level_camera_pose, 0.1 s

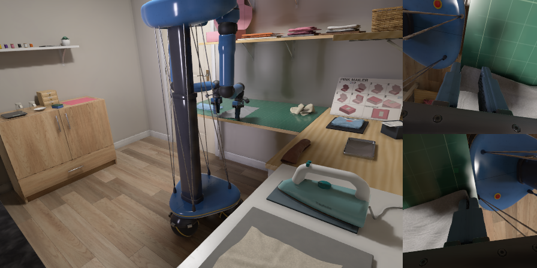R 248 552 1774, -9 99 -10, -64 -14 -75, 2. L 95 543 1903, -3 100 -4, 65 5 76, 28. Base. Camera 1380, -2 36 93, 100 6 0
R562638694491599490436486425002 L524636726497600496565505576028 B500500500

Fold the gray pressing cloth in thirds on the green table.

R562638694491599490436486425005 L522633726498600497565504576028
